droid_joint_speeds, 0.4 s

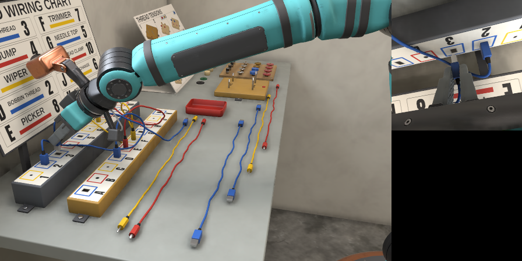R joints -16 10 98 -22 28 29, 881 202 92, 73 3 -69, -5 100 0, 11. Base. Camera 359 843 455, 28 -87 -41, -95 -31 0

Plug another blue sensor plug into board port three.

[0.00, 0.01, 0.03, -0.04, -0.04, 0.04, 1.00, 0.000, 0.000, 0.000]
